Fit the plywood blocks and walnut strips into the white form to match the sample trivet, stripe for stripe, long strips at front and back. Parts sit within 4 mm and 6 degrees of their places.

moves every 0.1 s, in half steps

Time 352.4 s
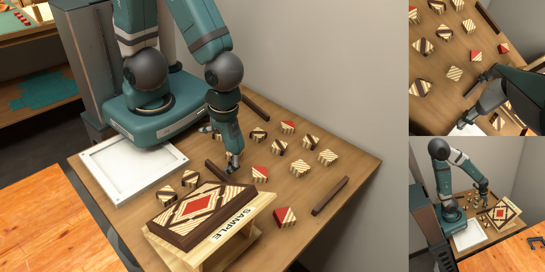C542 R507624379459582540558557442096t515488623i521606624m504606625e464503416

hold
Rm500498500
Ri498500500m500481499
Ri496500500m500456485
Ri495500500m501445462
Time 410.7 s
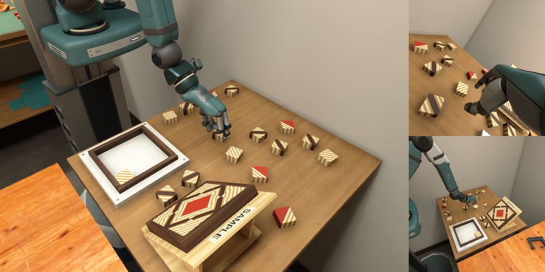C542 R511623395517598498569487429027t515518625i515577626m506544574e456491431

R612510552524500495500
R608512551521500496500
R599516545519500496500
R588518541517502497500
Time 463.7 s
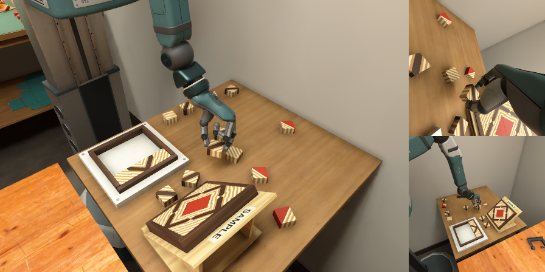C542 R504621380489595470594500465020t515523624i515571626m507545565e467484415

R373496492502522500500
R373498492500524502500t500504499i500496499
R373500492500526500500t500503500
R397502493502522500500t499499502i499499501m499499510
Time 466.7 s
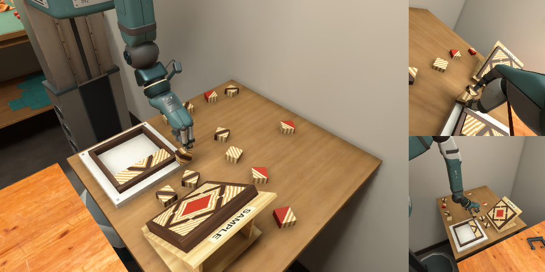C542 R486621383504600503557500418016t515525625i516568625m506544574e459481409

R500512502
R500522502498498500500
R500528500
R500526498t500506500i500495500
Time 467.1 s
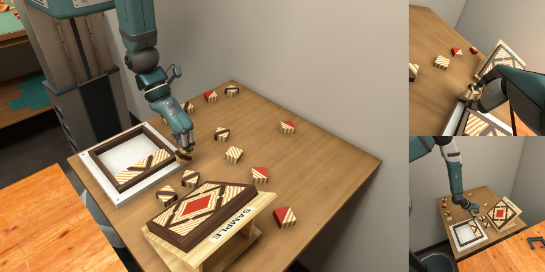C542 R486625383504600502558499419016t515525625i516569625m506544574e460485408

R500522500
R500516500i500495500
R500508500t500505500i500495500
Rt500502499i500497499
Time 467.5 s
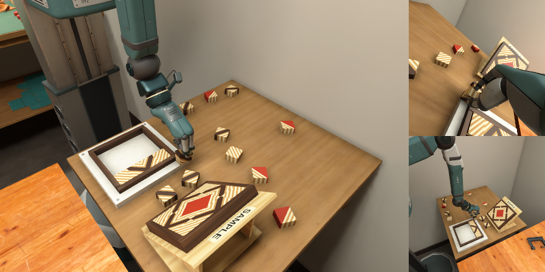C542 R486629383504600502558499419009t515530625i516564626m506544574e461489407

Rt500506498i500494498m500500498
Rt500506498m500500497
R500498500t500507498i501493498
R500490500m500500497
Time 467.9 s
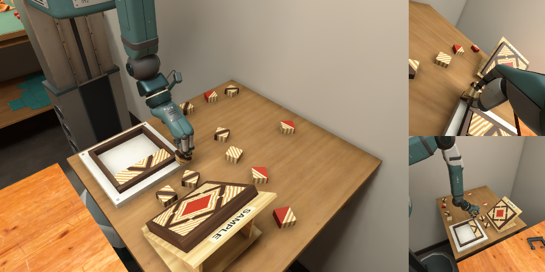C542 R486629383504600502558499419008t515531624i515563625m506544571e461489407

R502482502m500500497
R507480507500496502500m500500497
R514484519499490504500
R529492537497480505500m500500497
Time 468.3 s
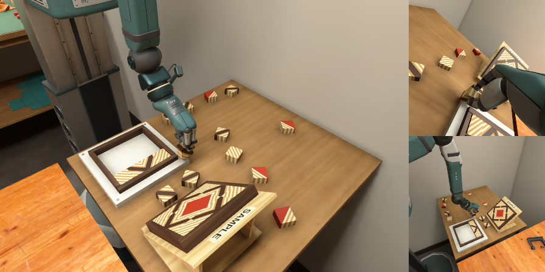C542 R488625386503600501562499422008t515531624i516563625m506544568e461485409

R540504551494472507500
R544520554494470507500
R537530547497474505500m500500498
R525532530497484504500
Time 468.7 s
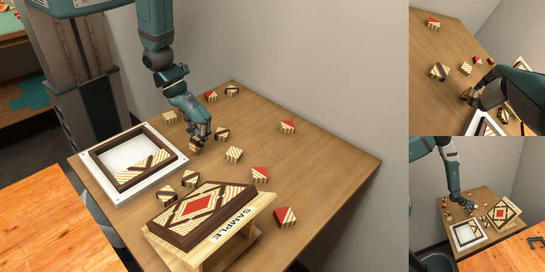C542 R495629395498600498576500435008t515531624i516563625m506544565e469488414

R511528515
R505522505500498500500
R502518502t500505499i500496499
Rt500501500i500499500
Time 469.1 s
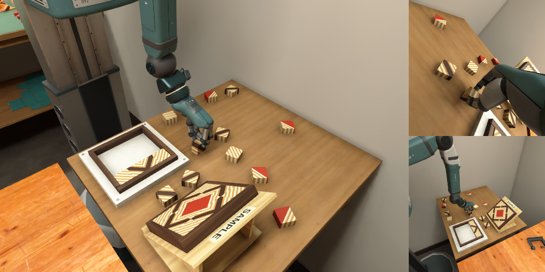C542 R496634397497600498577500437008t515530624i515563625m506544565e471493415

Rt500499500i500501500
R500500500t500497500i500503500
Rt500495500i500505500m500500501
Rt500488500i500513500m500500502
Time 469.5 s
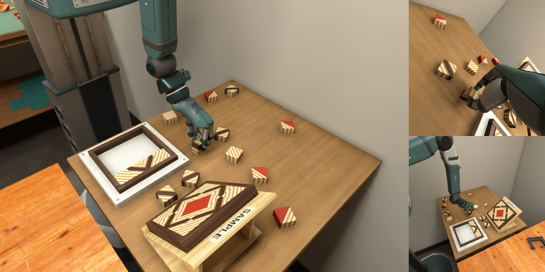C542 R496634397498600498577500437013t515527624i515566625m506544565e471493415

Ri500510500m500497504
R500500500m500499507
Rm500500506
Rm500502505
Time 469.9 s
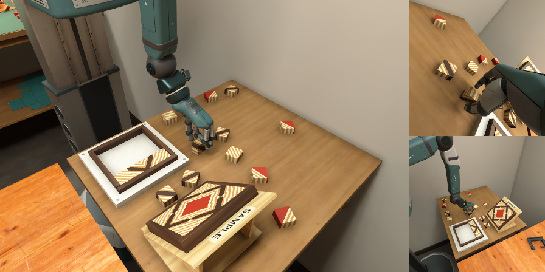C542 R496634397498600498577500437027t515517624i515576625m506543572e471493415

R500500500498500498500m500501503
R500496498490500490500
R502494498482500480500
R502492498478500477500
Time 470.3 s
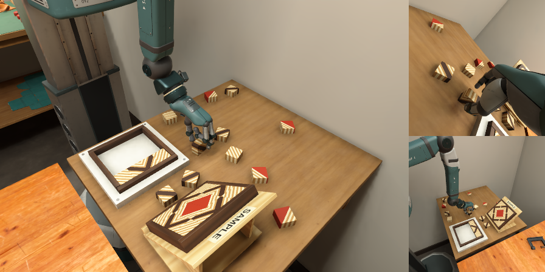C542 R497633396505599491577490437028t515517624i515576625m506544574e472495414

R502494498480500478500
R503494496483500482500
R505494495487500485500
R507492493492500490500
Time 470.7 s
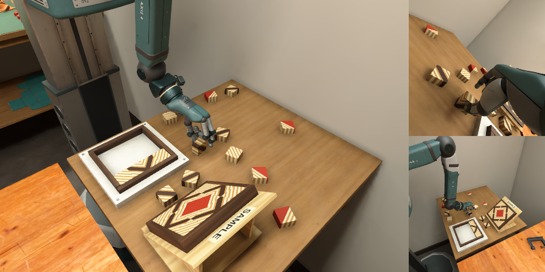C542 R498632395519596478574471440028t515517624i515576625m506544574e473501413

R512490492495500493500
R515490489
R517492487
R517494485
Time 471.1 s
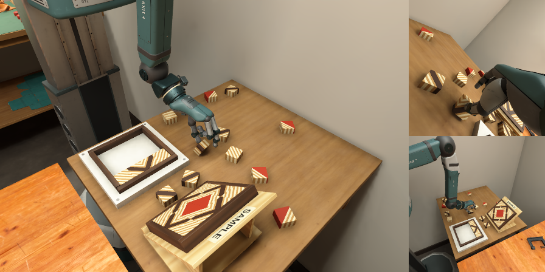C542 R502630392521595477574469440028t515517624i515576625m506544574e473501413

R513496488
R507498493
hold
hold
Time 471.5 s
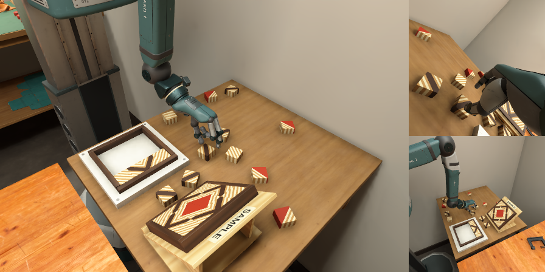C542 R503629391521595477574469440028t515517624i515576625m506544574e473500414

hold
R498498500502500502500
R498492500505500505500
R498484500510500510500
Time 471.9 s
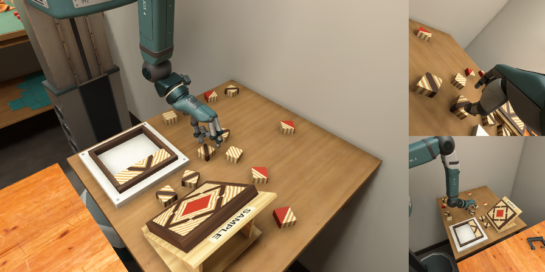C542 R503628391519596479574472439028t515517624i515576625m506544574e473498414

R498488502518500520500
R498496502525500528500
R498502502525500528500
R498506500520500521500
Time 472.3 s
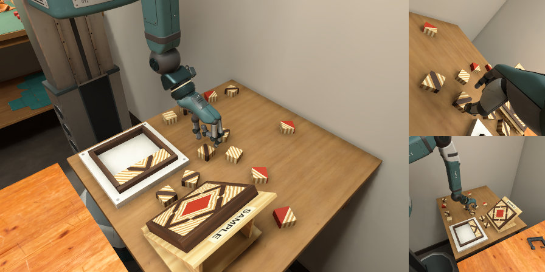C542 R502628392501600495577496437028t515517624i515576625m506544574e470489416

R498506500510500512500
hold
hold
R500518500
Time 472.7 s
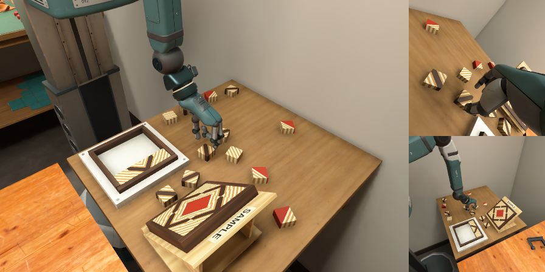C542 R502629392498600497577500437028t515517624i515576625m506544574e470488416

R500534500
R498538500
R500530500
R500522500
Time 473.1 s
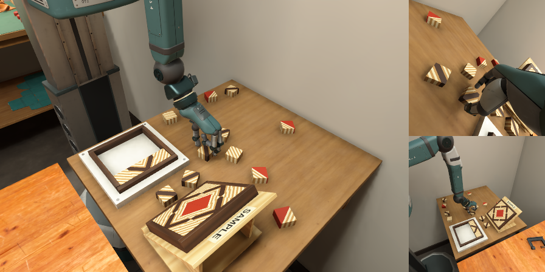C542 R501635392498600497577500437028t515517624i515576625m506544574e472495414

R500514500
hold
hold
Rt501505500i500495500
hold
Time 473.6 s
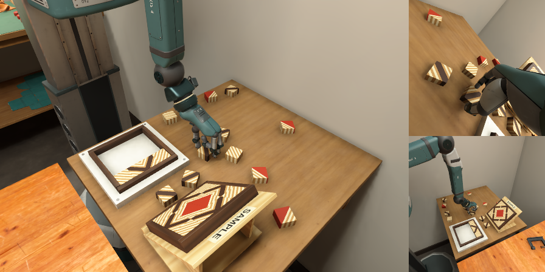C542 R501637392498600497577500437027t515518624i515576625m506544574e472497414

Rt500505500i500495500
Rt500504500i500495500
Rt499500500i500499500
Rt500504499i500496499m500500499
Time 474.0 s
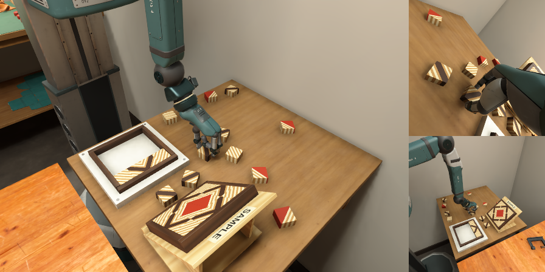C542 R501637392498600497577500437021t515521625i515572626m506544574e472497414

Rt500506499i500494499m500500497
Rt501506499
Rt501507499i501493499m500500497
Rm500500497
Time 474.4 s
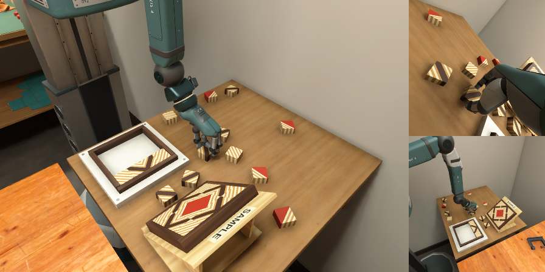C542 R501637392498600497577500437020t515522624i515571625m506544571e472497414

Rm500500497
R500496500m500500497
R496478501
R487456501500502500500m500500497
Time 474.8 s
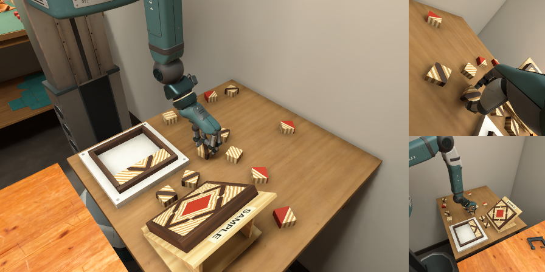C542 R501636392498600497577500437020t515522624i516571625m506544568e472495414

R456446503500504502500
R421450506498508502500
R394464509497512504500
R381476510497514504500m500501499
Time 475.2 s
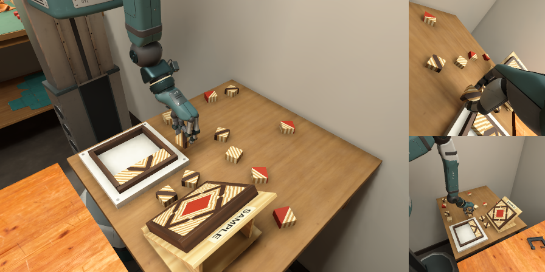C542 R484625394496600496573500431020t515522624i516571625m506544565e465485412

R386488509497514504500
R396498509497514504500
R417506505497512504500
R440510502497510504500
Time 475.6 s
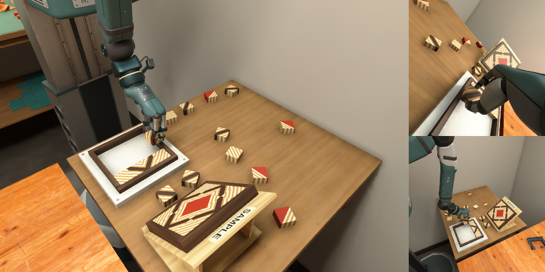C542 R464625396494600494566500425021t515522624i516571625m506545565e456485405

R467508499500506502500
R488502500
hold
hold
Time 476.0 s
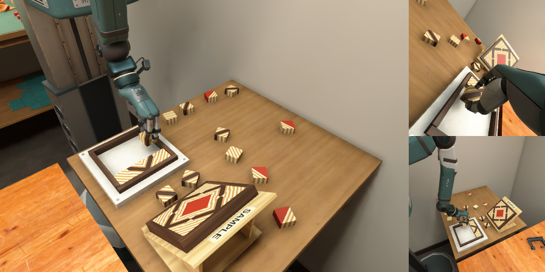C542 R461625396493600494564500424021t515522624i516571625m506545565e454486403

R498514500502500500500
R500528500504500501500
R502534502
R504532503
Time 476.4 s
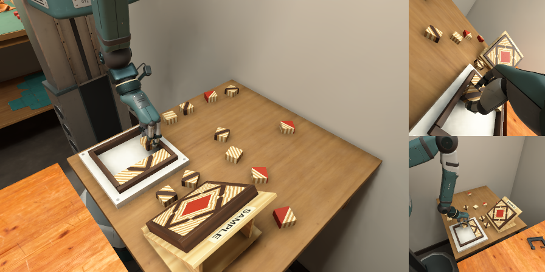C542 R462631396492600496564502423021t515522624i516571625m506545565e455490402

R502524502
R502516502t500505499i500495499
R502508502t500502500i500498500
R502504502498500498500t500499500i500501500
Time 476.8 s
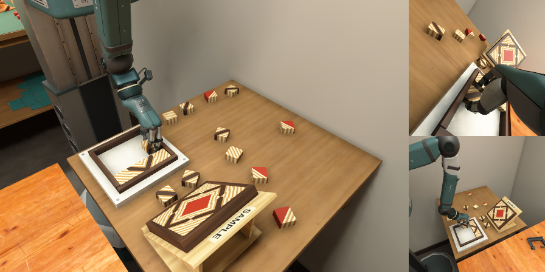C542 R462634396493600496564501424021t515521624i515571626m506545565e456495401

R498500502488502491500t501497500i501503500
R493496503477502485500t501496500i501504500
R493494503469500481500i500503500
R496496499471500482500t500499500m500499503
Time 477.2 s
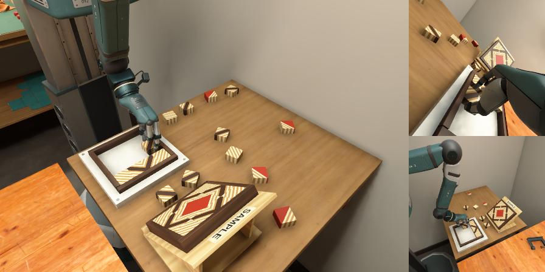C542 R461633396503598479563482425027t516518624i516575626m506545565e457502399

R506498489479500485500m500499506
R517500479488500491500m500500506
R519500477m500500505
R514500482m500500503
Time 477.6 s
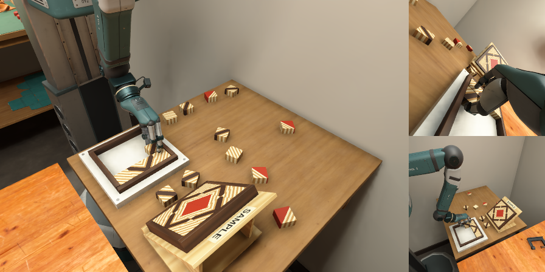C542 R464633392508596472562473426026t516518624i515575626m506544572e457508398

R508500489
hold
hold
hold
R497498504
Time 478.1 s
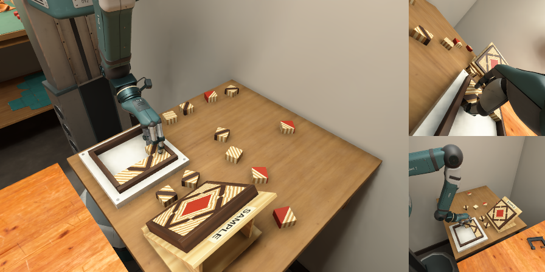C542 R465633391509596472562473426028t515516624i515575626m506544573e457507398

R494494507t500503500
R494476507
R504458503t499500500i500501500m500500501
R537452498505496497500t500499500
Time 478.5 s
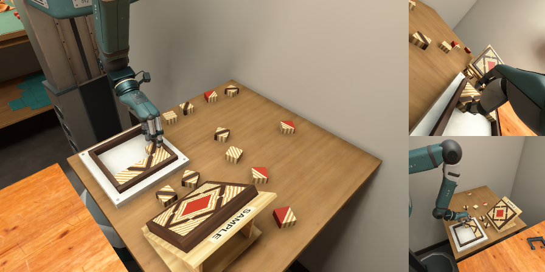C542 R465627392509596472562473427026t515518624i515576626m506544573e457502399

R575458493509490496500t500498500m500500501
R601470484511490494500m500500501
R613482476516494493500
R616490465518498493500
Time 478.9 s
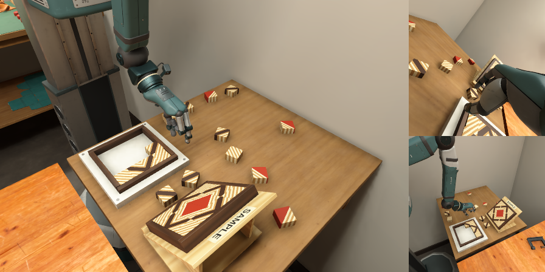C542 R484621389514597481565476428028t515517624i515576626m506544574e463490408

R613494456518502493500
R609496447516504493500
R606500440516508493500
R600504433518510493500
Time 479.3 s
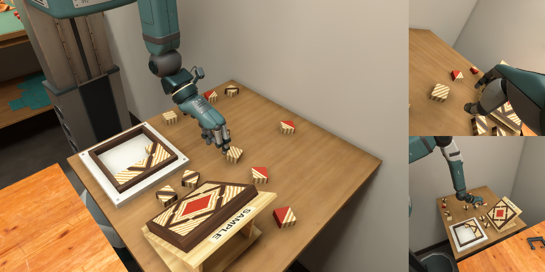C542 R510621377519598494561484423028t515517624i515576626m506544574e467488412

R593506423517514495500
R587508416515514495500
R581510413515516495500
R576514408515518495500
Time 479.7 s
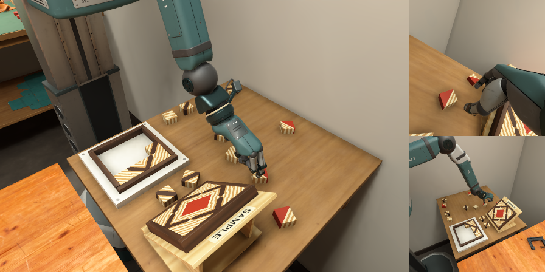C542 R526623362521598503553491416028t515517624i515576626m506544574e469496411

R569516404513518495500
R560518408511518494500
R550520418511516496500
R538520436507512497500
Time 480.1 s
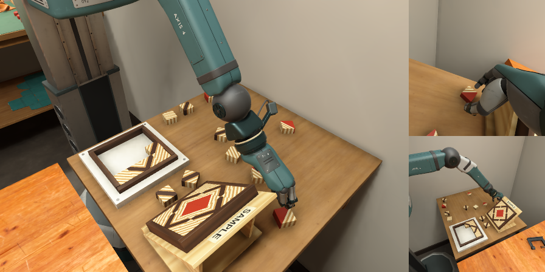C542 R541627342525596511541499409028t515517624i515576626m506544574e470513408

R527518457505508497500
R515512479
R504506493
hold
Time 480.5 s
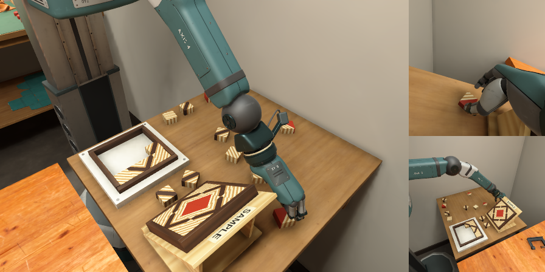C542 R544629338526596511539500408028t515517624i515576626m506544574e469523407

hold
hold
hold
R498518500
R500536500
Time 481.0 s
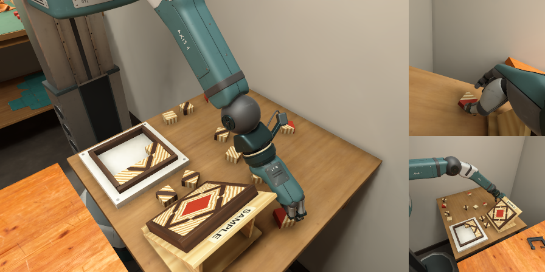C542 R544630338526596511539500408028t515517624i515576626m506544574e469524407

R500540500
R500530500
R500520500
R500512500
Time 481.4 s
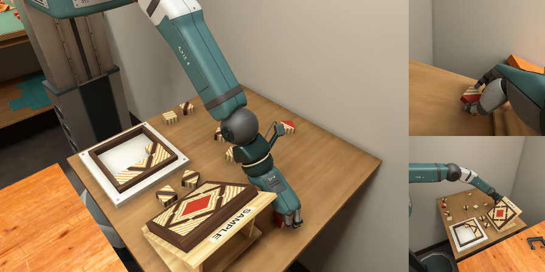C542 R544637338526596511539500408028t515517624i515576626m506544574e469532408

hold
hold
R500500500t500505500i500495500
hold
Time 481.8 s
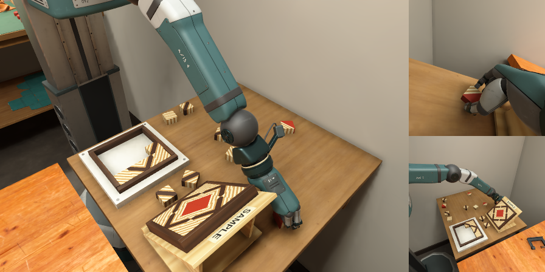C542 R544637338526596511539500408025t515519624i515574626m506544574e468533408

Rt500505500i500495500
Rt500505500i500494500
Rt500502499i500496499
Rt500506499i500493499m500500497
hold
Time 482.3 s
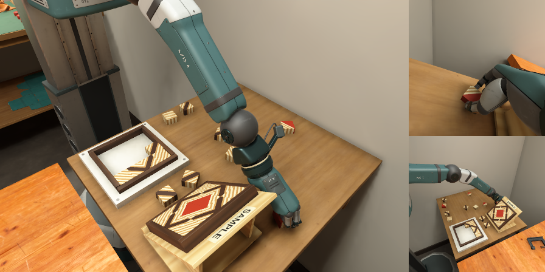C542 R544637338526596511539500408021t515521624i515571626m506544573e468533408

Rt501508499i501493499m500500497
Rm500500497
Rm500500497
Rm500500497
R500500500500498502500
